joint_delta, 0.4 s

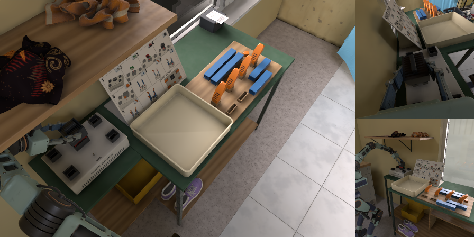R joints -16 57 -19 55 144 -78 106, 678 -129 191, -1 -78 -62, -100 0 1, 65. Torso joints 313. Base. Camera 17 -1 1095, 35 -41 -84, -76 -65 0

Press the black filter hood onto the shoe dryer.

R501517504507499515521489 B500500500
